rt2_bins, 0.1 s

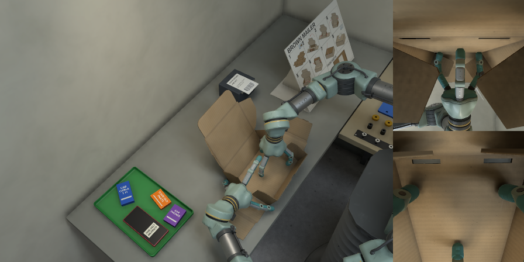R 516 -43 16, 0 0 -100, -86 50 0, 110, tips 0 -62 146, 55 31 145, -56 31 146. L 514 87 57, -1 -93 -37, 87 18 -46, 142, tips 0 108 127, 96 -55 128, -94 -55 129. Base. Camera 189 717 1208, 42 -47 -77, -80 -59 -8

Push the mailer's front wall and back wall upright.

0 128 128 128 128 128 128 58 128 128 128 128 128 128 128 128 128 128 127 128 128 128 128 0 128 128 128 128 128 128 128 128 128 128 128 128
